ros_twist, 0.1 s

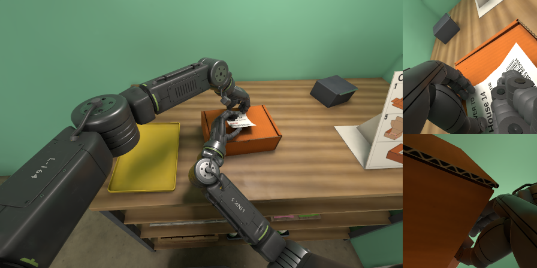R 524 -132 113, 48 -86 -16, 83 38 42, 24, tips 12 20 104, 18 57 105, 4 57 105, -11 57 102, -23 58 91. L 597 -153 92, 1 -1 -100, -34 94 -2, 36, tips 12 -15 104, 17 -64 105, 3 -63 105, -10 -64 102, -23 -66 92. Base. Head -3 49. Camera 130 -4 531, 65 -3 -76, -5 -100 0

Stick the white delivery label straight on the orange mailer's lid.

right_twist: {linear: {x: -0.050, y: -0.002, z: 0.020}, angular: {x: 0.00, y: 0.00, z: 0.00}}
right_gripper: {position: 0.022}
right_thumb: {thumb_x: -0.001, thumb_y: 0.011, thumb_z: -0.003}
right_index: {index_x: 0.000, index_y: 0.000, index_z: 0.000}
right_middle: {middle_x: 0.000, middle_y: 0.000, middle_z: 0.000}
right_ring: {ring_x: 0.000, ring_y: 0.000, ring_z: 0.000}
right_little: {little_x: 0.000, little_y: 0.000, little_z: 0.000}
left_twist: {linear: {x: 0.000, y: 0.000, z: 0.000}, angular: {x: 0.00, y: 0.00, z: 0.00}}
left_gripper: {position: 0.036}
left_thumb: {thumb_x: 0.000, thumb_y: 0.000, thumb_z: 0.000}
left_index: {index_x: 0.000, index_y: 0.000, index_z: 0.000}
left_middle: {middle_x: 0.000, middle_y: 0.000, middle_z: 0.000}
left_ring: {ring_x: 0.000, ring_y: 0.000, ring_z: 0.000}
left_little: {little_x: 0.000, little_y: 0.000, little_z: 0.000}
cmd_vel: {linear: {x: 0.000, y: 0.000}, angular: {z: 0.00}}
head: {pan: 0.00, tilt: 0.00}
